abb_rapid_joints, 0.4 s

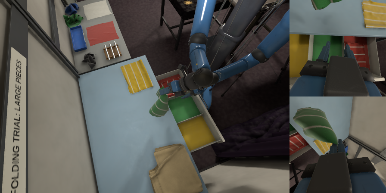R joints -31 38 77 -44 -106 -45, 642 -47 1174, 39 -55 -74, 73 -30 61, 6. L joints -25 -13 98 13 -42 -18, 448 6 912, 56 -43 -71, -60 -80 0, 48. Torso joints 835. Base. Camera 923 110 1826, -28 -30 -91, -67 74 -4
T_ROB_R: MoveAbsJ [-31.4,38.2,77.2,-44.2,-105.8,-45.1], vmax, fine, tool0;
T_ROB_R: g_MoveTo 6.3;
T_ROB_L: MoveAbsJ [-25.3,-12.8,97.7,12.7,-41.5,-17.9], vmax, fine, tool0;
T_ROB_L: g_MoveTo 47.8;
Set_torso [834.6];
Set_base [0.0,0.0,0.0];

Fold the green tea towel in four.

T_ROB_R: MoveAbsJ [-33.2,42.3,70.0,-43.7,-104.7,-40.8], vmax, fine, tool0;
T_ROB_R: g_MoveTo 0.0;
T_ROB_L: MoveAbsJ [-33.2,-10.7,96.2,-11.4,-44.5,17.2], vmax, fine, tool0;
Set_base [-0.1,0.1,0.0];
